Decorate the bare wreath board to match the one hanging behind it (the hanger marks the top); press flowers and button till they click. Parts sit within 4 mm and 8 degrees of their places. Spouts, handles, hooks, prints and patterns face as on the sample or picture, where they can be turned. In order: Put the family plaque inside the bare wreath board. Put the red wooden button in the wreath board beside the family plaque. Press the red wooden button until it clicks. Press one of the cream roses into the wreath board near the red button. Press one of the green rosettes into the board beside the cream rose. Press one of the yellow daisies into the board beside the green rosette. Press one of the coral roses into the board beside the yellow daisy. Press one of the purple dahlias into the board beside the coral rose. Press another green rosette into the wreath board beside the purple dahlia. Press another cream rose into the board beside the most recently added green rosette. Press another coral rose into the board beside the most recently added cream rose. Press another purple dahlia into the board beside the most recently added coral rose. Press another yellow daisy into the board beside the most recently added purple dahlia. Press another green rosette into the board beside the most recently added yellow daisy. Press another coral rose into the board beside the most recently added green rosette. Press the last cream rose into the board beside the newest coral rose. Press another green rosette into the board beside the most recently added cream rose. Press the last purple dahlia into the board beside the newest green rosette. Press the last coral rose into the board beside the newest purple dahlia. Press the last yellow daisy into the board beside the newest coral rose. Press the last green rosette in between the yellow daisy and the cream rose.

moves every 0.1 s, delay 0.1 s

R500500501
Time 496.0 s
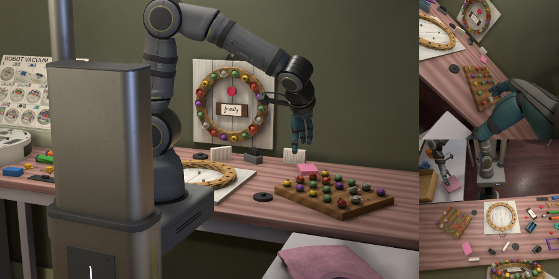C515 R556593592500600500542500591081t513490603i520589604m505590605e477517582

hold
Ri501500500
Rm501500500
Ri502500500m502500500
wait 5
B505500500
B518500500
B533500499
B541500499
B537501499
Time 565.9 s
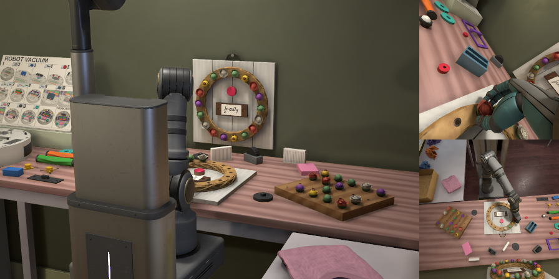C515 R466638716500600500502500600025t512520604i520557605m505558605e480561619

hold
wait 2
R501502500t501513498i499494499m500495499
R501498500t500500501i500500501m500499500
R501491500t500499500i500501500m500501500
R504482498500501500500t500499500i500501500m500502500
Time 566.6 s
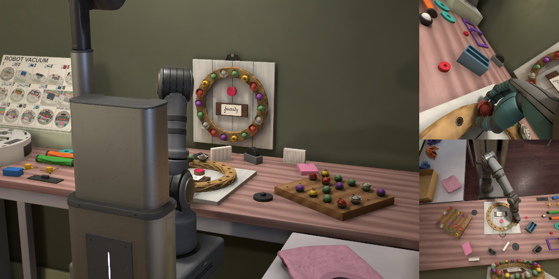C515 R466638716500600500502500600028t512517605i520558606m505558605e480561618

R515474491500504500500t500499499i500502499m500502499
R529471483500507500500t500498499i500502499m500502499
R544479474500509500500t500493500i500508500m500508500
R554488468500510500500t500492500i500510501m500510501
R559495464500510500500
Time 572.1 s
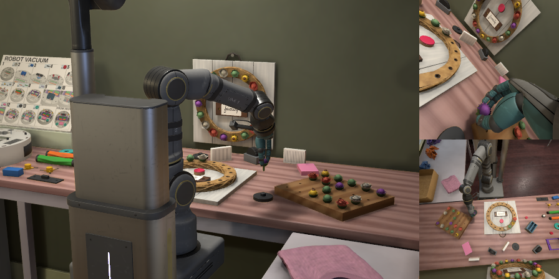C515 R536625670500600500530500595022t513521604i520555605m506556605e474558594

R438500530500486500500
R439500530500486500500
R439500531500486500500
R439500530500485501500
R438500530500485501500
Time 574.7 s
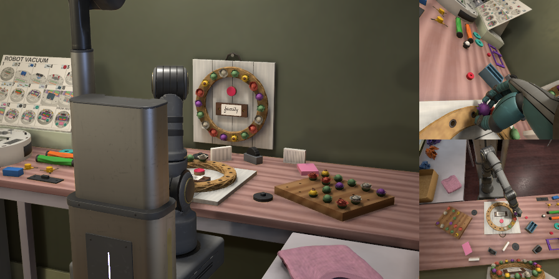C515 R460632707500600500466500594026t514519605i520557606m505557606e477558610

hold
hold
Rt500517495
hold
hold
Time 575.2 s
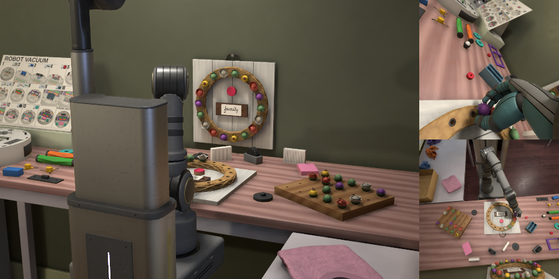C515 R460632707500600500465500594026t513519604i520557606m505557606e477558610

R500504500t501522493i498489496m500490496
R499509500t502524493i498488496m500489496
R499515500
R500518501
R501517501
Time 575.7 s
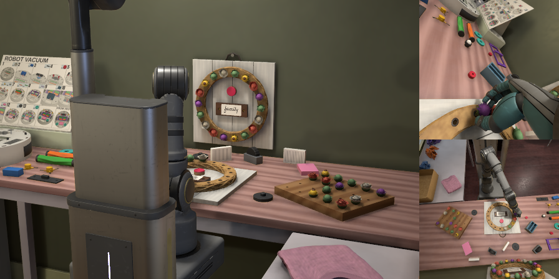C515 R460636707500600500465500594025t513519604i520557605m505557606e477559611

R501515500
R501510500
hold
R501505500
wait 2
R501502500t501512497i499494498m500495498
R501498500t501500500i500499500m500499500
R501490500499501500500t500499500i500501500m500501500
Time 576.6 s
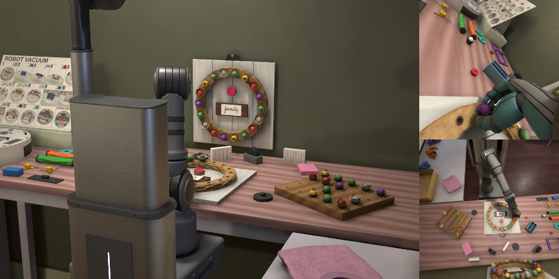C515 R459639707500600500465500594026t513519604i520557605m505557605e478559613

R504482498499502500500t500499500i500501500m500501500
R516474493500504500500t500498500i500502500m500502500
R531471486500506500500t500498500i500502500m500502500
R547478480500508500500t500493500i500508500m500509500
R557488476500508500500t500492500i500510500m500510500
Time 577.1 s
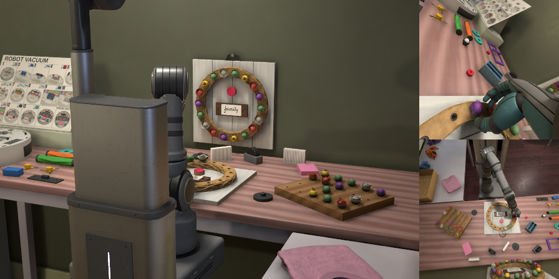C515 R465631705500600500470500595033t513515605i520560605m505561606e476558606

R562496473500508500500
R564499472500508500500
R564499472500509500500
R565500472500509500500
R565500472499509500500
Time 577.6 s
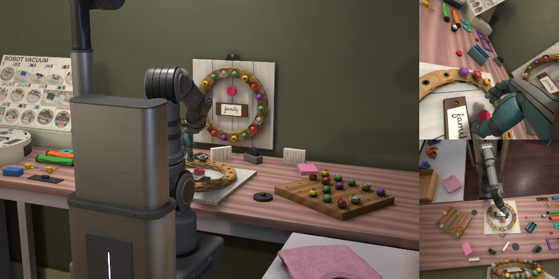C515 R489629694500600500481500598049t513508605i520569605m505570606e474557598

R565500472499508500500
R564500472499508500500
R564500472500508500500
R564500472500509500500
R565500472500509499500
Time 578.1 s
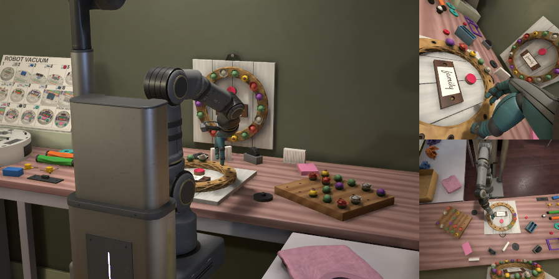C515 R515629683499600500492500600049t513508605i520569605m505570606e476557598

R565500472499509499500
R565500472499508499500
R564500472499508500500
R564500471500508500500
R564501471500509500500
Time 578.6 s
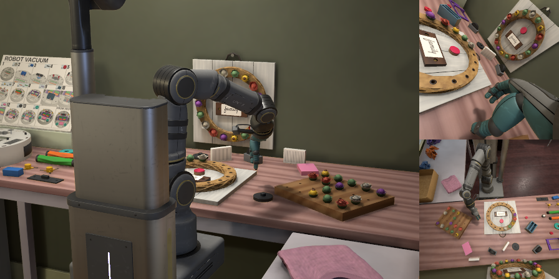C515 R541629671500600500504500600049t513508605i520569605m505570606e483558603

R565501472500509499500
R565501472500509499500
R565500472500508499500e535511513
R564500472500508500500
R562501472500509500500
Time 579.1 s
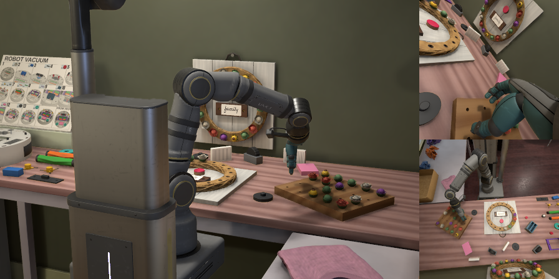C515 R567629660500600500516500599049t513508605i520569605m505570606e496561609

R554509476500509500500
R544517481500508499500
R528521488500506499500
R515518493500504499500
R506511498
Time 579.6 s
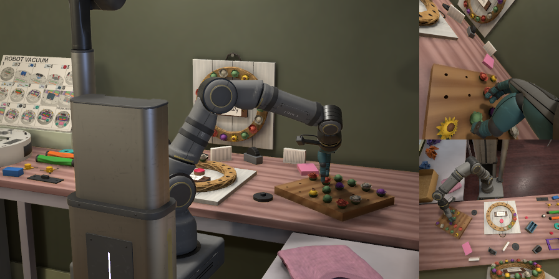C515 R585634651500600500526500597049t513508605i520569605m505570606e507567612

hold
hold
R500501500
hold
hold
R500508500t500506500i500495500m501495500
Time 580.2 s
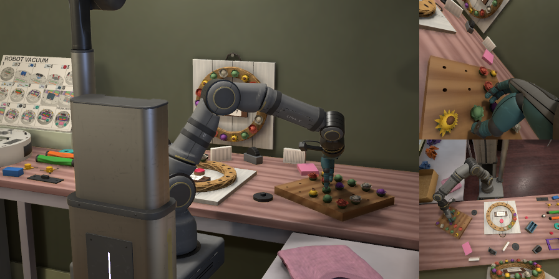C515 R586636651500600500527500596049t513508605i520569605m505570606e508567612

R500515500
R500517500i500495500m500494500
R500513500t500505500i500495500m500494500
R500507501i500495500m500494500
Rt499504500i500495500m500494500
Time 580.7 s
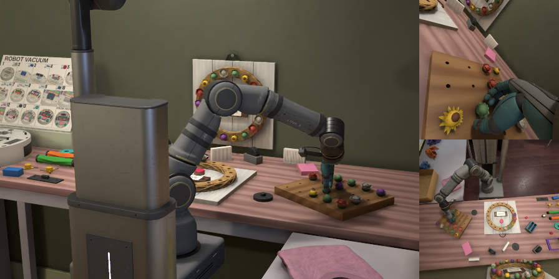C515 R586641651500600500527500596035t513515605i520563605m505562606e509568612

Rt499504500i500495500m500494500
R500498500t500504500i500495500m500494500
R500491500500499500500t500499500i500497500m500499499
R499481500500498500500t501507498i499498499m500496498
R496465501500494500500t501514497i499496499m500494497
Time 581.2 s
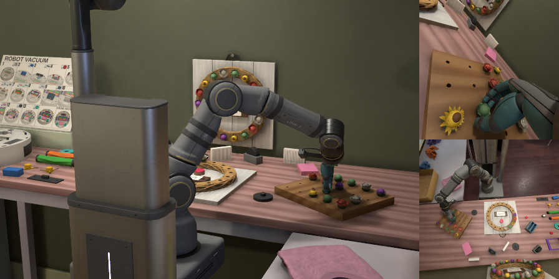C515 R586640651500600500527500596029t513516605i521557606m506557606e509568612

R489454504500491500500t501518495i499493498m499492497
R472459510499489500500t501516496
R454472517500488500500t501516496i499492498m499491497
R440486521500488501500t501514497i499492498m500491497
R434494523500487501500
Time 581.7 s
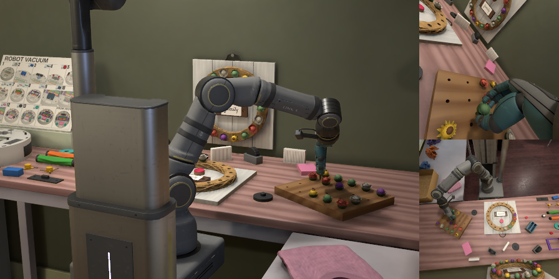C515 R577626654501600500515500599023t513521604i520557605m505556605e500563609

R432498524500487501500
R432500524500487500500
R431500525500487500500
R432500524500487500500
R432500524499487501500
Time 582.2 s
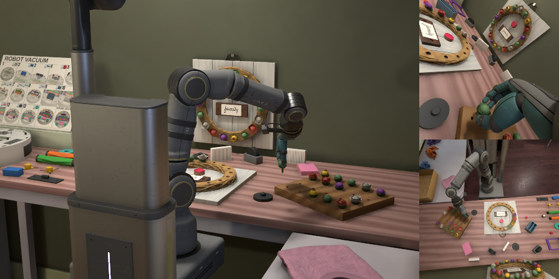C515 R549625664501600500497500600022t513521604i520556605m505555605e484558603

R432500524499487501500t500514496
R432500524500487501500
R432500524500488501500
R432500524500488501500
R432500524500488501500
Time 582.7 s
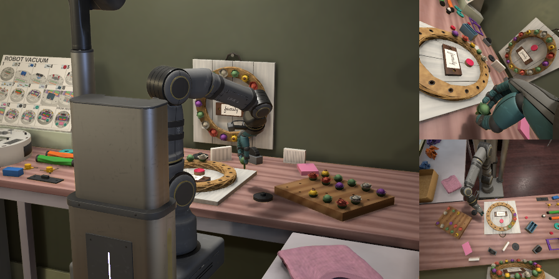C515 R522625674500600500479500598021t513521604i520555605m505555605e475558597

R432500524500487501500
R432500524500487500500
R432500524500487500500
R432499524500487500500
R432500524500487501500
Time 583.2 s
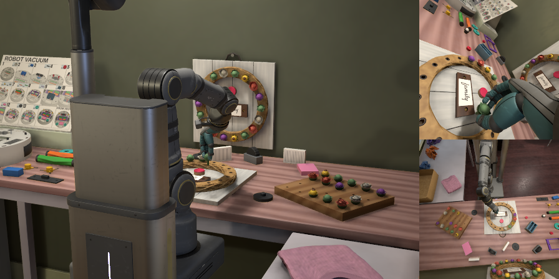C515 R494625684501600499463501593021t513521604i520555605m505555605e471558594

R433500524500487501500
R432500524501488501500
R434501524501488501500
R442508520501488501500
R454516516500488501500
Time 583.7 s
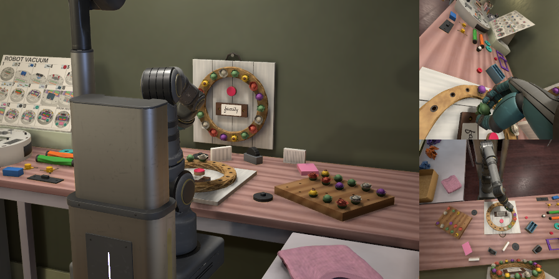C515 R467626693500600500447501585021t513521604i520555605m505555605e473558599

R471519510500490501500
R485517506
R495511502
R499505501
hold
